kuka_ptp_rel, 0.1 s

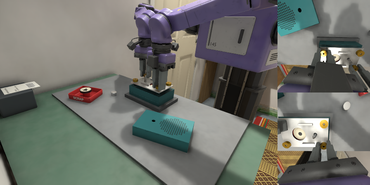R joints 105 39 75 105 -50 -98 -112, 485 -122 100, -1 0 -100, 44 -90 -1, 21. L joints 115 13 62 86 -39 -85 93, 515 13 100, -1 0 -100, 11 -99 -1, 21. Torso joints 723. Base. Camera 866 448 325, -47 -78 -42, -86 51 2

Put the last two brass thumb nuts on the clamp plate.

R: PTP_REL {A1 0.05, A2 0.02, A3 -0.17, A4 0.13, A5 -0.34, A6 0.34, A7 0.68}
R: GRIP(11.4)
L: PTP_REL {A1 -0.15, A2 -0.06, A3 0.09, A4 0.03, A5 -0.39, A6 0.03, A7 -0.78}
L: GRIP(12.5)
